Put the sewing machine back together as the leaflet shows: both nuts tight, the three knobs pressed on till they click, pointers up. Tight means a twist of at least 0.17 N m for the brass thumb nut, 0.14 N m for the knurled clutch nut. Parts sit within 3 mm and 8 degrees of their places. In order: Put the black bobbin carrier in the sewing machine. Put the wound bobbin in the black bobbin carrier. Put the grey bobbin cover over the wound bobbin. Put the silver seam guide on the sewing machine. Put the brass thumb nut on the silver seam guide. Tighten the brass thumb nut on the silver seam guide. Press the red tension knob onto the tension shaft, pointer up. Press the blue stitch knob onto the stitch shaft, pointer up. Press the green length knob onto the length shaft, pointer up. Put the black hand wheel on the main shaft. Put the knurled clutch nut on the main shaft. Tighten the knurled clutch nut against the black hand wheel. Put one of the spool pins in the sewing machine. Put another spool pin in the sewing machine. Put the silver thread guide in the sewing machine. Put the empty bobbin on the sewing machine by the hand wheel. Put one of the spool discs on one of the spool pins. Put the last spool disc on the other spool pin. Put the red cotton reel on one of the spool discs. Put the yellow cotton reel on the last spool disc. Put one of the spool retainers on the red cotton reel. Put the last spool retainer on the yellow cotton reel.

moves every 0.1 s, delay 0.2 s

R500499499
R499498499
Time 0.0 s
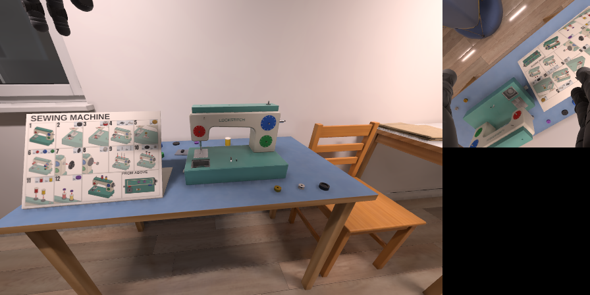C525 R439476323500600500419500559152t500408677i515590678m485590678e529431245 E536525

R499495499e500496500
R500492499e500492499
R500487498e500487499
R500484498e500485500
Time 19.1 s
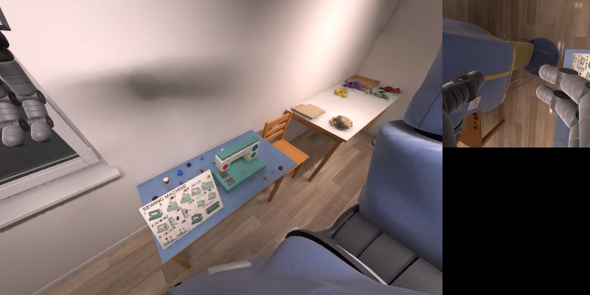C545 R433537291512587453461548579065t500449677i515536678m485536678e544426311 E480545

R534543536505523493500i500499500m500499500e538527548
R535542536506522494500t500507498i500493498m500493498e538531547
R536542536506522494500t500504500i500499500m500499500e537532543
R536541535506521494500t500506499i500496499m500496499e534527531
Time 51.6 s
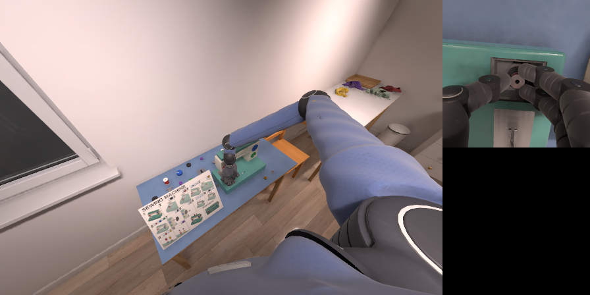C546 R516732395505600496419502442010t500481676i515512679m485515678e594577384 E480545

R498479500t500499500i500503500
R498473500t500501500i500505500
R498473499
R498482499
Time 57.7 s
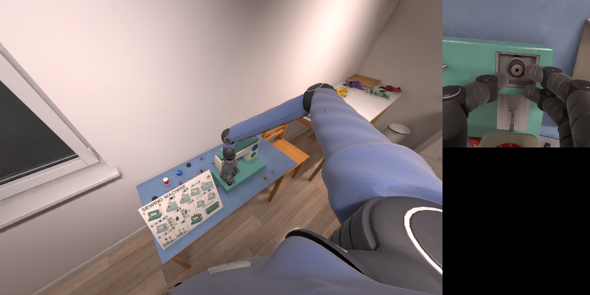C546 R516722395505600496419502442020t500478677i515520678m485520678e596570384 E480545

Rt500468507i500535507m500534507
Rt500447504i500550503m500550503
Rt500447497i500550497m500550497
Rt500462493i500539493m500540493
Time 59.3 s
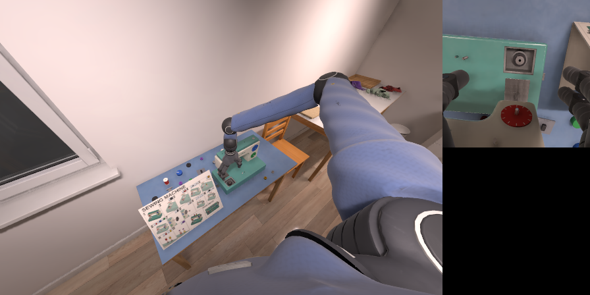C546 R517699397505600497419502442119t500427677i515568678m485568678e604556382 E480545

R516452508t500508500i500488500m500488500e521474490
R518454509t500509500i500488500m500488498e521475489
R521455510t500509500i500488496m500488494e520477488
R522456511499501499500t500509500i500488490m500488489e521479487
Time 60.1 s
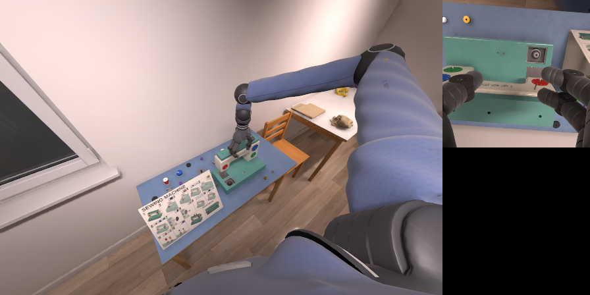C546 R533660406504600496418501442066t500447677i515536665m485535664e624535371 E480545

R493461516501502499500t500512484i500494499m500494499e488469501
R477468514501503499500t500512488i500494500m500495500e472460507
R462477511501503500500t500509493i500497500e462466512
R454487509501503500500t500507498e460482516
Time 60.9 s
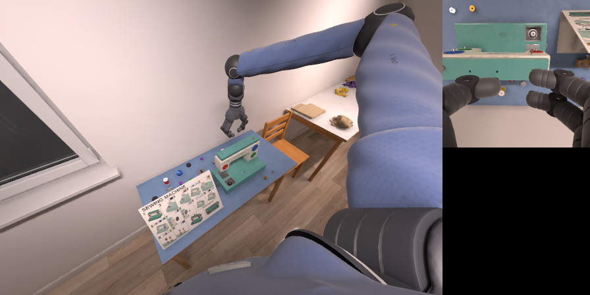C546 R515640417504600498414502449030t500472659i515524660m485524660e603517378 E480545

R461530502501503502500t500500499i500499500m500499500e465520516
R464534501501503502500t500501500m500501500
R469536502m500501500
R472538502501502501500i500501500e475534512
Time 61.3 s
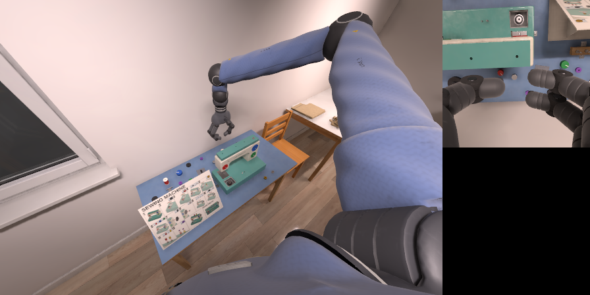C546 R498651419502600498412501453025t500475658i515522660m485523660e586524385 E480545

R473539504e475537511
R474541504502501501500e476533509
R475541505502501501500e473531508
R476542505501501501500e474530506
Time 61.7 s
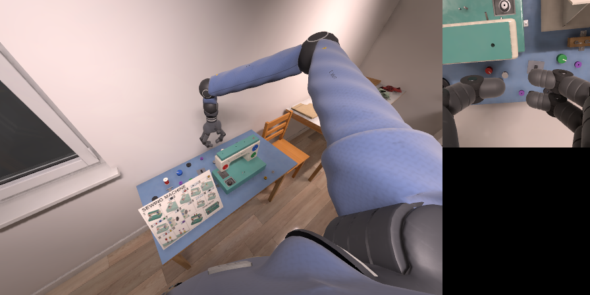C546 R486668421502600498410501455026t500475658i515523660m485524660e574537389 E480545

R477542506501501501500e472533505
R478543506
R479542507
R482547505e473534500
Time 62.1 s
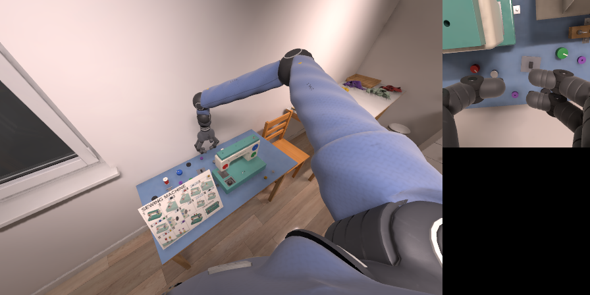C546 R475687424501600498410500457026t500475658i515523660m485524660e562550392 E480545

R483546505502500501500e474532499
R484545504e475535498
R488546503e478536496
R491548503501500501500e479537495
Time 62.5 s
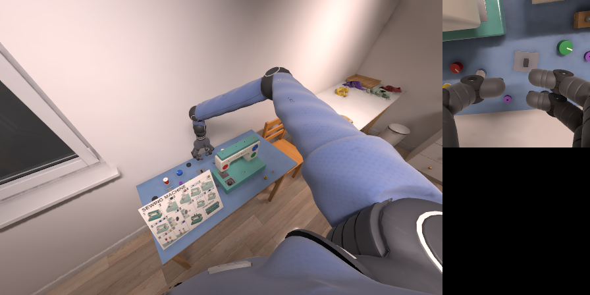C546 R468707427501600499410500457026t500475658i515523660m485524660e550564392 E480545

R493547502e479536494
R495544501
R497535500
R500524499
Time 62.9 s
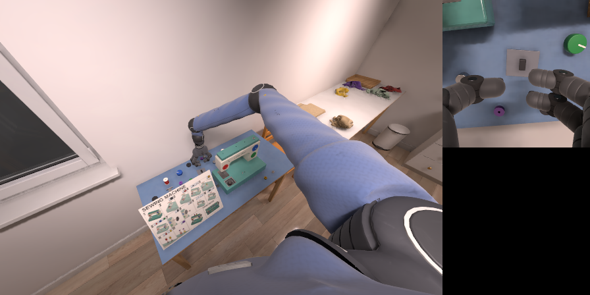C546 R463728429500600499410500457026t500475658i515523660m485524660e540578389 E480545

R501512499
hold
hold
hold
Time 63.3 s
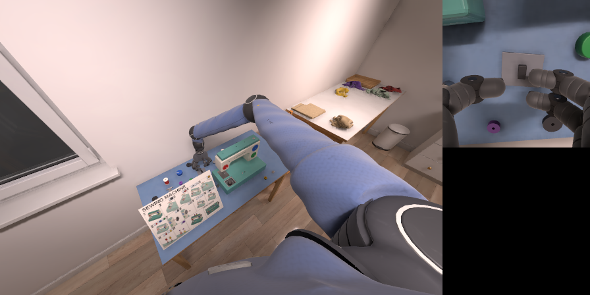C546 R463737429500600499410500457026t500475658i515523660m485524660e539584388 E480545

R496511497
R492524496500501500500
R493528496
R497523498e485519493
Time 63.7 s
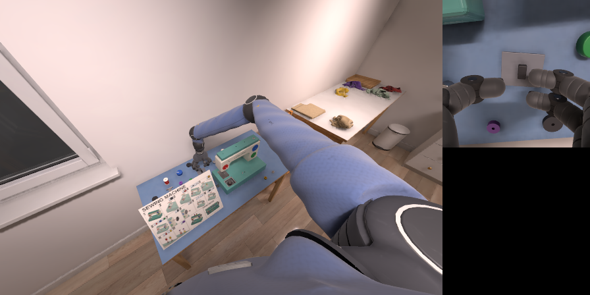C546 R462741429500600499410500457026t500475658i515523660m485524660e536588387 E480545

R500516498
R499509498
hold
hold
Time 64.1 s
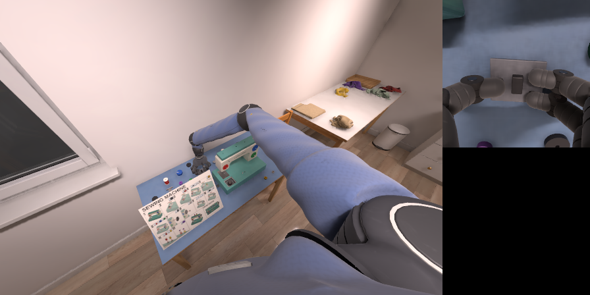C546 R461750428500600499409500458026t500475658i515523660m485524660e533593385 E480545

R500499498t500504501i500497501m500497501
R500498498i500496501m500496501
Rt500504500i500495500m500496500
Rt500503500i500495500m500495500
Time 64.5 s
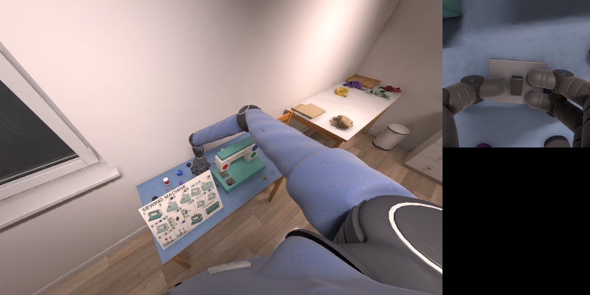C546 R461750428500600500409500458022t500477659i515522660m485522660e533593385 E480545

Rt500503500i500495500m500495500
Rt500503500i500495500m500495500
Rt500503500i500495500m500495500
Rt500499500i500499500m500499500
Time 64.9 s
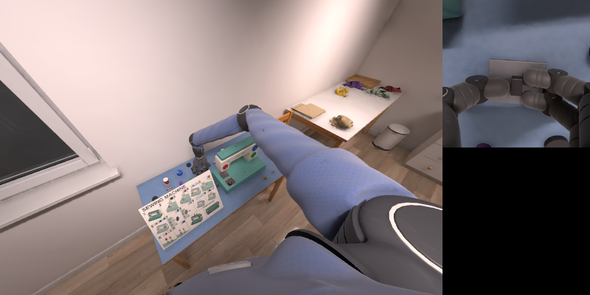C546 R461750428500600500409500458013t500481659i515516660m485517660e533593385 E480545

Rt500501499i500499499m500499499
Rt500503497i500498498m500498498
Rt500504497i500497498m500497498
R500498499
R500497499t500504499i500496499m500497499
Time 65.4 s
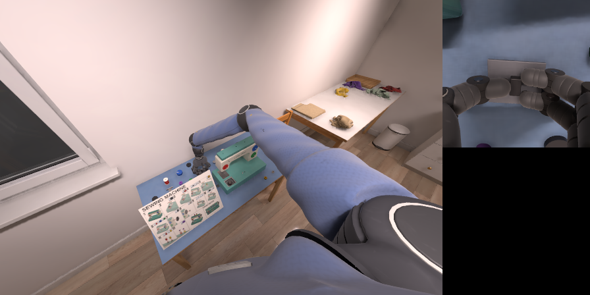C546 R461750428500600500409500458010t500482658i515514660m485515659e533593385 E480545

R500495499
R500494498
R500492499t500504498m500496499
R499490499
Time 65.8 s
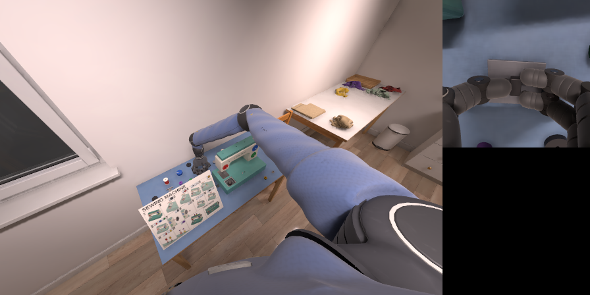C546 R461749428500600500409500458009t500483658i515514660m485515660e534592385 E480545

R499488499
R500489498
R500490499
R500493499
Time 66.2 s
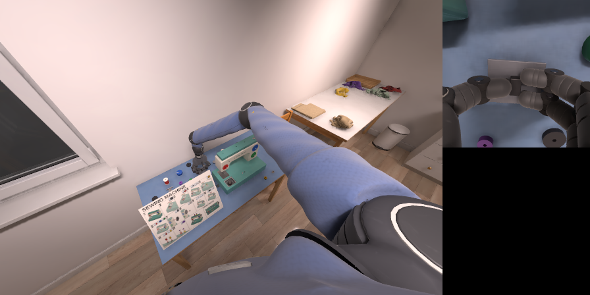C546 R461745428500600500409500458009t500483658i515514660m485514660e535590386 E480545

hold
hold
hold
R500487498
R500473498
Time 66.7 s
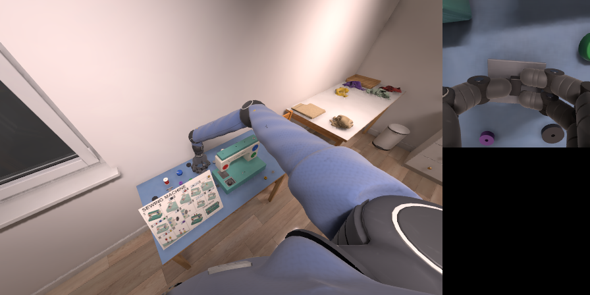C546 R461744428500600500409500458009t500483658i515514660m485514660e535589387 E480545

R500457496e511472507
R501447492e514465508
R502438488e518460508
R503433484e520460507
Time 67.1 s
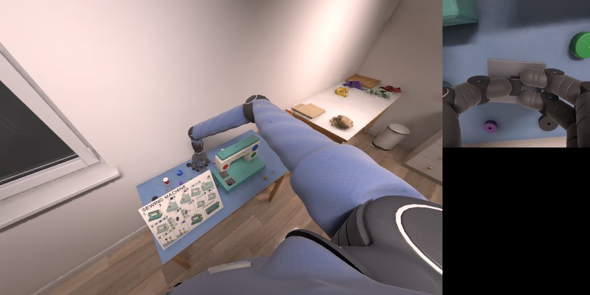C546 R461731426500600500409500458009t500483658i515514660m485514660e542577389 E480545

R504431481e522459505
R506433477e522459503
R508434473e523459501
R511436470e524462499
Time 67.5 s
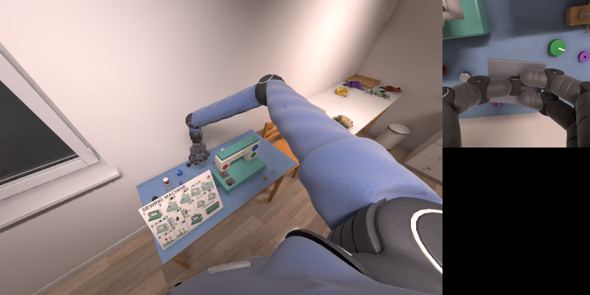C546 R463703420499600501409500458009t500483658i515514660m485514660e553558392 E480545

R517441467e528465497
R524448463498500499500
R534463461498499499500
R543479459498498499500
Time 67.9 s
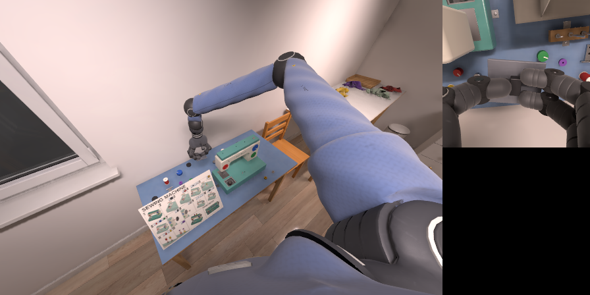C546 R469676407499600501409500458009t500483658i515514660m485514660e568541391 E480545

R549495457498497499500e546497492
R552507457498496499500e547503490
R553518459498495499500e547511489
R552527462498495499500e545518488
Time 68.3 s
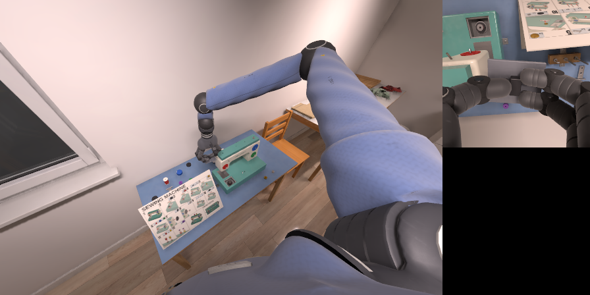C546 R488671390499600500411499455009t500483658i515514660m485514660e587539387 E480545

R545531473499495499500
R539540484498495499500
R529547501498495500500
R520553516499496500500e511530497
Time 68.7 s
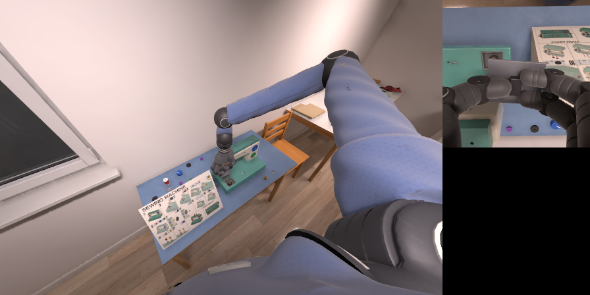C546 R508683377500600499415500448009t500483658i515514660m485514660e603548383 E480545

R510556526500497500500
R503556531501497500500e490532503
R500551528e485529504
R499545522501499500500
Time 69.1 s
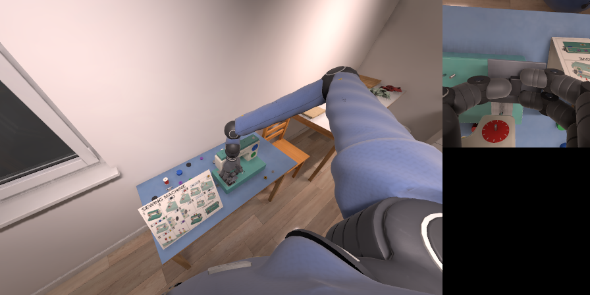C546 R516706385501600496418498443009t500483658i515514660m485514660e602560383 E480545

R498535514501499501500e495529499
R498523506e504529495
R499511501e506520495
hold
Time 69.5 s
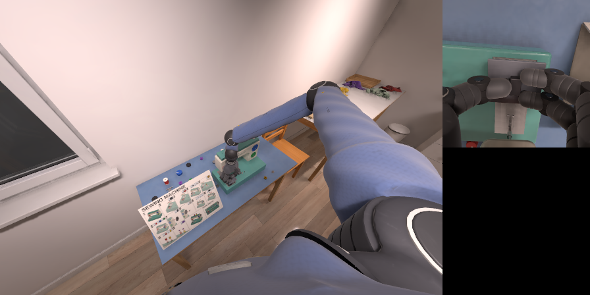C546 R516725393501600496419498441009t500483658i515514660m485514660e599573383 E480545

R499498500
hold
R499499499501500500500
hold
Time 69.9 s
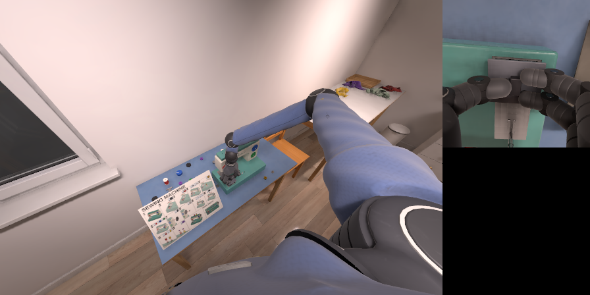C546 R516727394500600497419498441009t500483658i515514660m485514660e600575383 E480545

R499502498501500500500
R500510498502500500500
R500512499
R499508499501501500500
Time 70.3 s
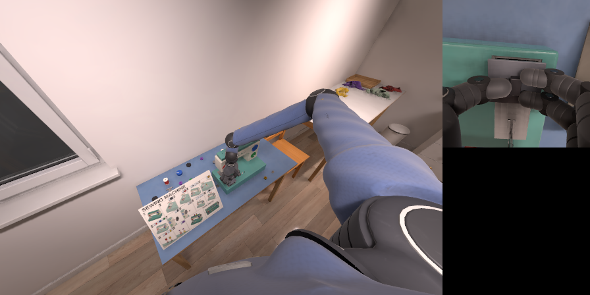C546 R516729394500600498419499441009t500483658i515514660m485514660e599576382 E480545

R499503500
R500502499
R499501499
hold
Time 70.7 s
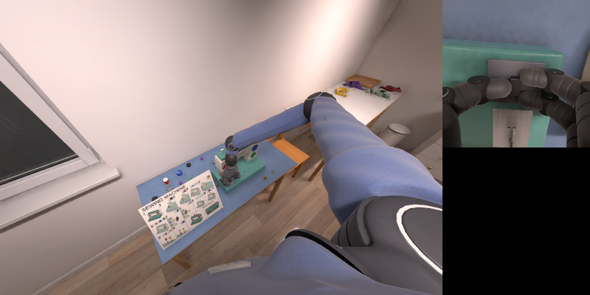C546 R516733394500600499418500442009t500483658i515514660m485514660e599578382 E480545

R497499499
R497499499
R496500499
R496499499
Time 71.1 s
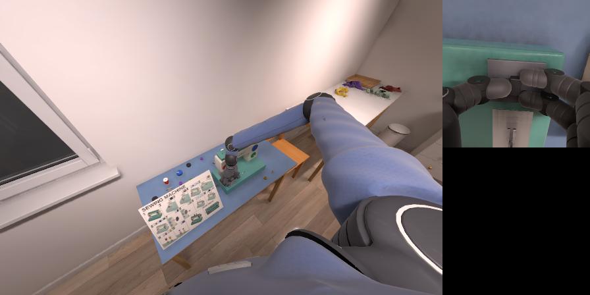C546 R516733394500600499418500442009t500482658i515514660m485514660e598579382 E480545

R496499499
R496499499
R498499499
R500499498
R501499498
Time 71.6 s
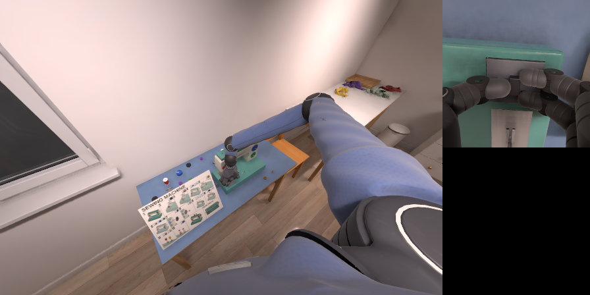C546 R515733394500600500418500442009t500482658i515513660m485513660e598579383 E480545

R501499498
hold
hold
hold
Rt500502499i500498499m500498499
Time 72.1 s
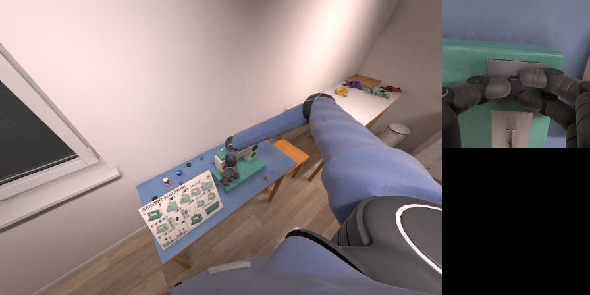C546 R516733394500600500418500442009t500482658i515513660m485513660e598579382 E480545

Rt500499500i500499500m500499500
Rt500498500i500501500m500501500
Rt500497500i500503500m500503500
Rt500497500i500505500m500505500
Rt500494500i500509500m500509500
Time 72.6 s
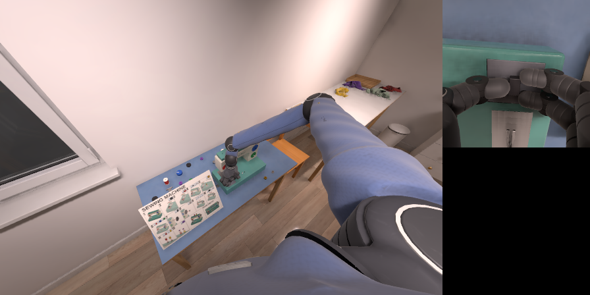C546 R516733394500600500418500442012t500480659i515514660m485514660e598579382 E480545

Rt500496500
Rt500498500
hold
hold
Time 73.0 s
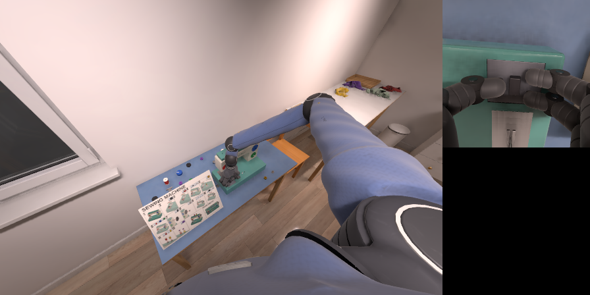C546 R516733394500600500418500442025t500475659i515522660m485522660e598579382 E480545

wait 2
R499493499
R499483499e502490501
R500475499e505484501
R500471500
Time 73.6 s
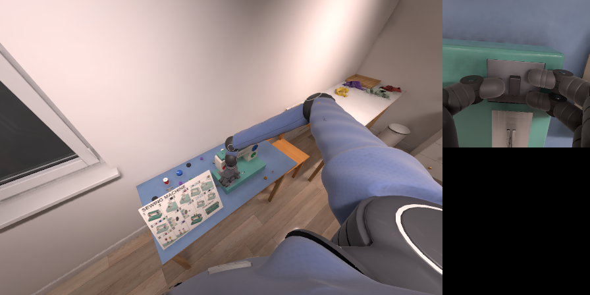C546 R516732394500600500418500442026t500475659i515523660m485523660e599577382 E480545

R500478499
R499488499
hold
hold
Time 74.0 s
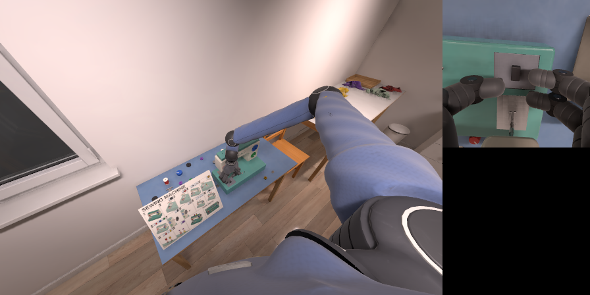C546 R516722394500600500418500442026t500475659i515523660m485523660e602572382 E480545

hold
R499488499t500496500i500504500m500504500
R499474498
R498460498e506477500
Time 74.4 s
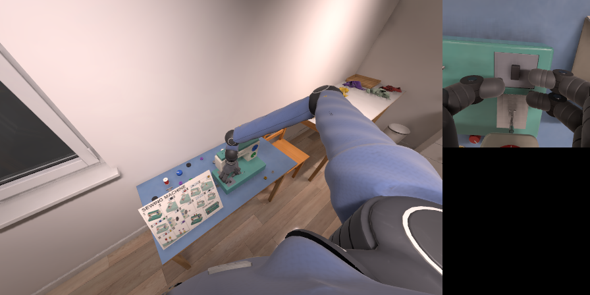C546 R516722394500600499418500442026t500475659i515523660m485524660e602571382 E480545

R498451496
R495441493
R491436489
R483438485
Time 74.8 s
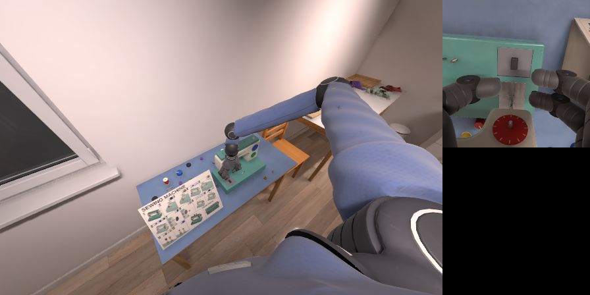C546 R515704393500600500418500442034t500471659i515527660m485527660e606559381 E480545

R475445481e486470505
R463456479e468473511
R451468480
R440480485
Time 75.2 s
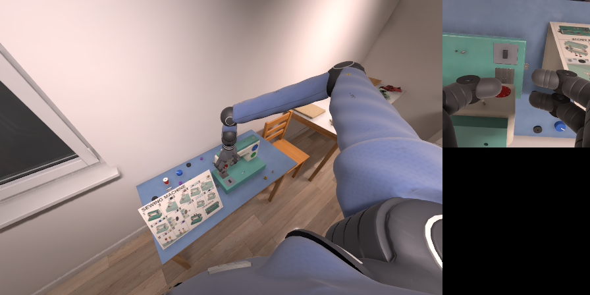C546 R507678387499600500418500442034t500471659i515527660m485527660e601546383 E480545

R436492490e439499516
R434502495
R435511499
R440523503
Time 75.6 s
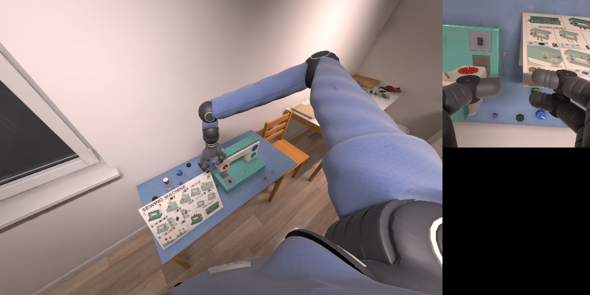C546 R482673382500600500418500442034t500471659i515527660m485527660e575545390 E480545

R443532505
R447540505
R450544504e447529498
R452545501
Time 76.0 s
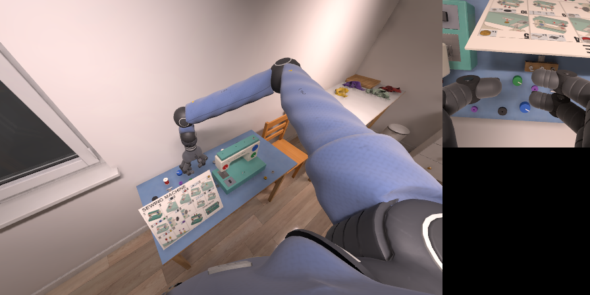C546 R456684384501600499418500442034t500471659i515527660m485527660e550557392 E480545

R452546499
R453548498
R454548498e452536486
R456549497
